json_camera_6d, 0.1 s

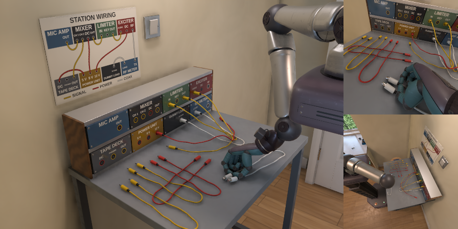R 195 203 1000, -31 95 8, -68 -28 68, 0, tips 18 37 105, 21 52 107, 6 44 72, -10 40 64, -22 39 58. Base. Camera 594, -3 -91 -41
{"arm": {"position": [0.195, 0.203, 1.000], "rotation": [-0.670, -0.154, -0.727, -0.676, -0.280, 0.682], "gripper": 0.000, "thumb": [0.018, 0.037, 0.105], "index": [0.021, 0.052, 0.107], "middle": [0.006, 0.044, 0.072], "ring": [-0.010, 0.040, 0.064], "little": [-0.022, 0.039, 0.058]}, "base": [0.000, 0.000, 0.000]}

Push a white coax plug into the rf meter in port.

{"arm": {"position": [0.195, 0.203, 1.001], "rotation": [-0.669, -0.154, -0.727, -0.676, -0.281, 0.681], "gripper": 0.000, "thumb": [0.019, 0.051, 0.097], "index": [0.022, 0.039, 0.098], "middle": [0.006, 0.044, 0.069], "ring": [-0.010, 0.040, 0.061], "little": [-0.021, 0.040, 0.055]}, "base": [0.000, 0.000, 0.000]}
